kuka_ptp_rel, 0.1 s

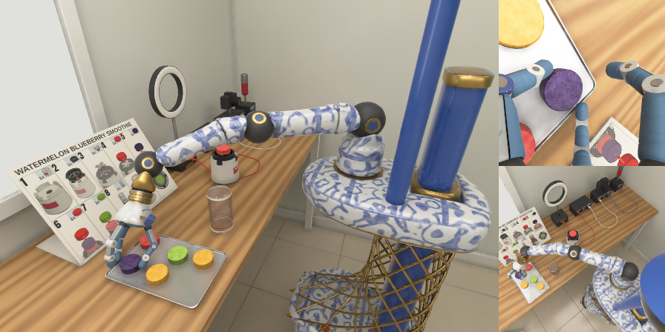R joints -29 86 56 30 -24 51 2, 537 590 40, -7 64 -77, 82 48 32, 68, tips 0 -46 147, 35 20 147, -34 20 147. Torso joints 582. Base. Camera 2 920 585, 40 -79 -47, -90 -44 -3

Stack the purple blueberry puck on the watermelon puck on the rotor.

PTP_REL {A1 -0.30, A2 0.30, A3 0.01, A4 -0.69, A5 0.04, A6 0.24, A7 -0.19}
GRIP(61.7)
SET_thumb({thumb_x 0.0, thumb_y -8.5, thumb_z -1.0})
SET_index({index_x 1.1, index_y 0.9, index_z -1.0})
SET_middle({middle_x -0.2, middle_y 0.4, middle_z -1.0})
